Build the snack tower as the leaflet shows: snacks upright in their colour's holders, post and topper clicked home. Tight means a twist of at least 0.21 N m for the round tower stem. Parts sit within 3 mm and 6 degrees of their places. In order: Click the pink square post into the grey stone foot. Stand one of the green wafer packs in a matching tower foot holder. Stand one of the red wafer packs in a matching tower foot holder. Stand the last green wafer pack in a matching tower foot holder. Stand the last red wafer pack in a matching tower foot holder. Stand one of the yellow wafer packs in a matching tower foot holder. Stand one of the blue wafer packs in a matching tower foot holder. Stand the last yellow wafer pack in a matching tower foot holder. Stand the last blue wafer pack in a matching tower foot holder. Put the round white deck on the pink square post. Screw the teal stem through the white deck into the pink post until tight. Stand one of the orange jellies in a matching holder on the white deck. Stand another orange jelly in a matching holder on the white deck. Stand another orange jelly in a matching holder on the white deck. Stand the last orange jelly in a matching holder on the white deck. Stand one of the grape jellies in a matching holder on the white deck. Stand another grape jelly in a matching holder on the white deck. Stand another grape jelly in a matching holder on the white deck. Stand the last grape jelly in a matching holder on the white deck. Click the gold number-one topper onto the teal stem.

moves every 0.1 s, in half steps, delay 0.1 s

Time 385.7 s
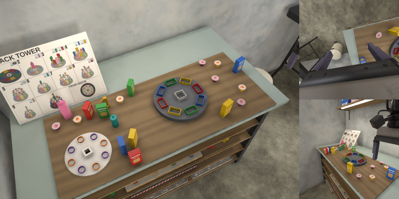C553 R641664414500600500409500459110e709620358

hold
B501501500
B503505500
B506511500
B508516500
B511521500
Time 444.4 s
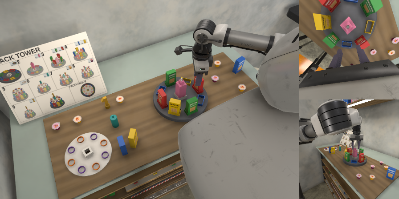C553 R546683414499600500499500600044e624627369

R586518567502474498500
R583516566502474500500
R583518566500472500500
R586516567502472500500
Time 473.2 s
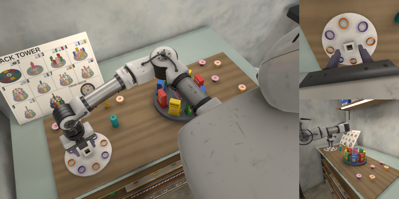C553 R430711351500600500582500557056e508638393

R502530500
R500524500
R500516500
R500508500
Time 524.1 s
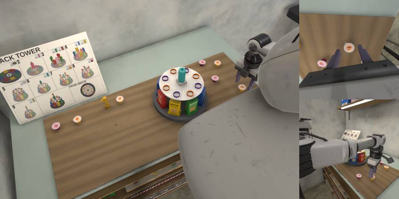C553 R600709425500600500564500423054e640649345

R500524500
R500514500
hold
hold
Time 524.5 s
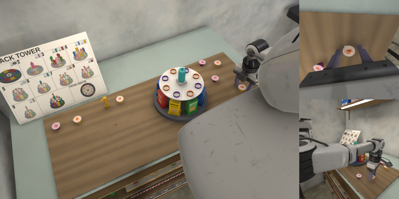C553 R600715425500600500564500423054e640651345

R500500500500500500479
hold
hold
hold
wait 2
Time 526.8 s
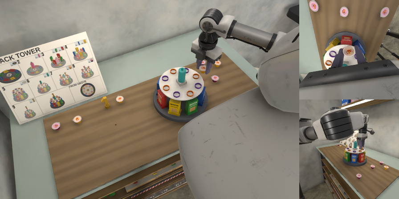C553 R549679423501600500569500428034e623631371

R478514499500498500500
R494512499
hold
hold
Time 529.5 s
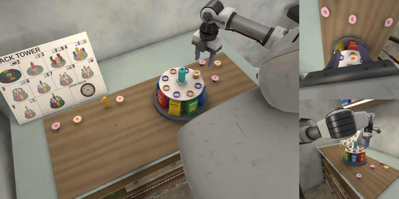C553 R554679435500600499574500433054e620631375

R551558564502492500500e499544510
R551560564502494500500e495534511
R551558564502494500500
R551558566502494500500
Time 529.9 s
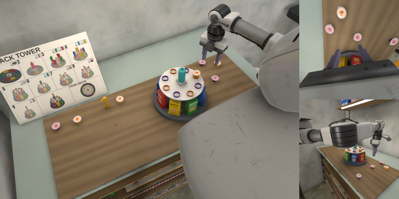C553 R565692449500600499577500437054e619640378

R551556564502494500500
R546552558502494500500
R539544549502494500500
R527532535
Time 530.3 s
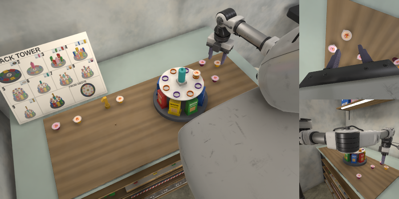C553 R576704462500600499580500440054e616646382

R517520522
hold
R503502504
hold
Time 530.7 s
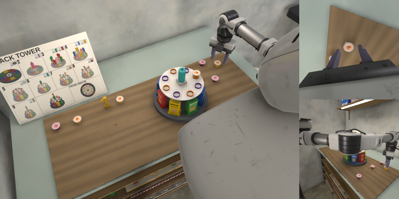C553 R580709467500600499581500441054e614648384

hold
R498516500
R496530501
R496532501
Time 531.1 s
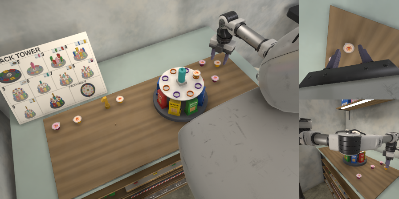C553 R580711467500600500581500441054e613649384

R498524500
R500514500
hold
hold
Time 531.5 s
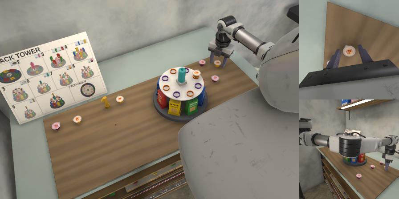C553 R580715467500600500581500441054e613651384

R500500500500498500479
hold
hold
hold
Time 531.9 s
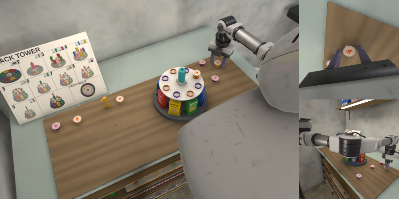C553 R580715467500600500582500442042e613651384

hold
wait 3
R500484498500500500496
R495466495
R478444487
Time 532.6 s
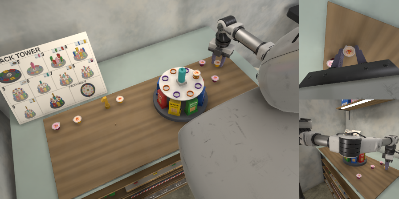C553 R580714467500600500582500442035e613651384

R458430475
R439428464
R425436453
R419446450
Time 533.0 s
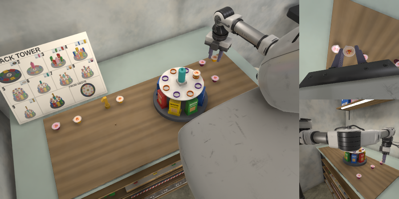C553 R571700462500600500582500442034e614643383

R416452449498500500500
R414454449e485482510
R414454449
R414456449
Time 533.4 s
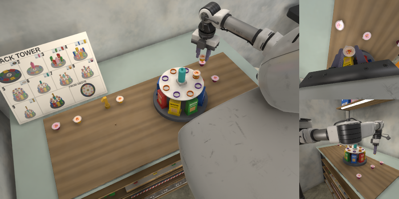C553 R553689452500600500581500442034e612638384

R412456447498500500500
R412460447
R414466449
R423486452
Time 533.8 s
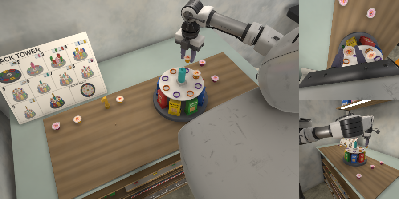C553 R534679440500600500581500442034e606632388

R434506460
R459520477
R483522490
R497514496
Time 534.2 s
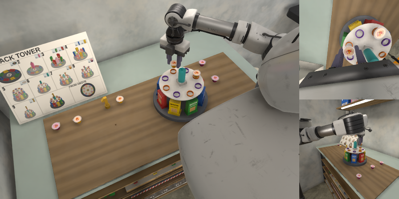C553 R521679432500600500581500442034e600630391

hold
hold
hold
R500508502
R500514502
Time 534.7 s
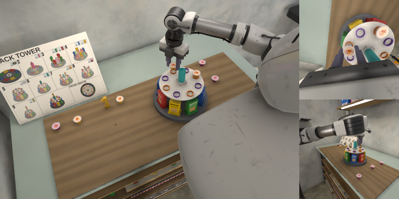C553 R520681432500600500581500442034e600631391

R500516502
R500516500
R502514500
R502508500500500500514
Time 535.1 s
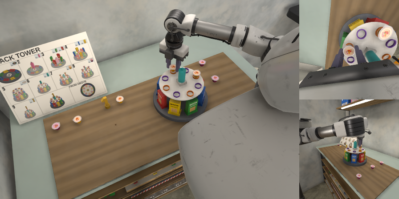C553 R520684432500600500581500442034e600632392

hold
R500500500
hold
hold
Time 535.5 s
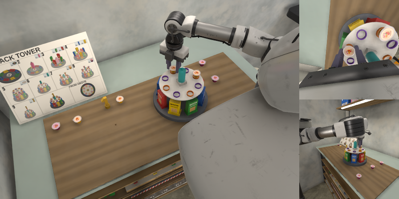C553 R520685432500600500581500442039e600633392

hold
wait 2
R500486500e500500500
R496466499500500500506e496490501
R483442496500498500500e482474504
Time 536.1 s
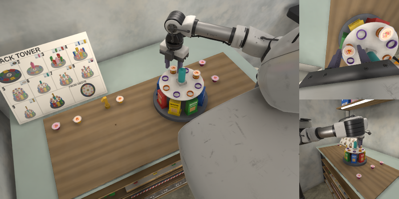C553 R520684432500600500581500442048e600633392

R466432490500496500500
R439470482500494500500
R416516477500492500500
R406546476500492500500
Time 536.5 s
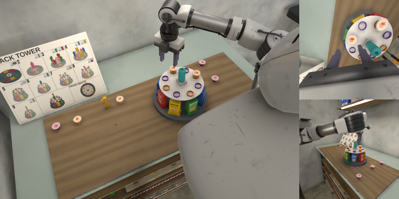C553 R513673430500600500583500444054e594627394

R406552476500494500500
R410554476500494500500
R410554478500494500500
R408554478500494502500e421532525
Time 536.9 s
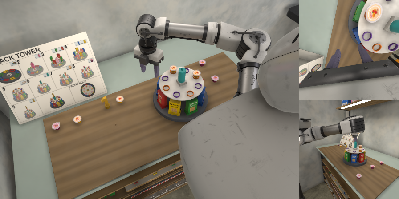C553 R493684425500600500586499449054e579631401

R408554476500492502500
R410554476
R412552477500494502500
R423552480500494502500
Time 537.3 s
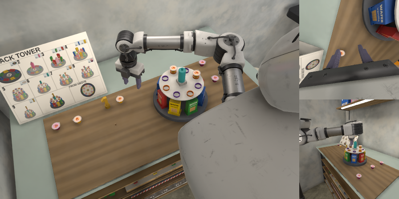C553 R472696419500600499588499453054e561637405

R437552484502494500500
R460540491502496500500
R481528494
R496512499
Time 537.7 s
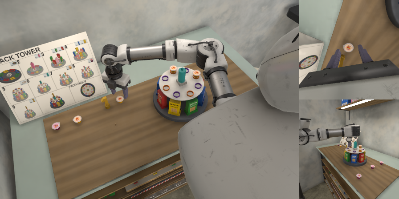C553 R459707416501600500590499457054e548642406

R500504500
hold
hold
R500514498
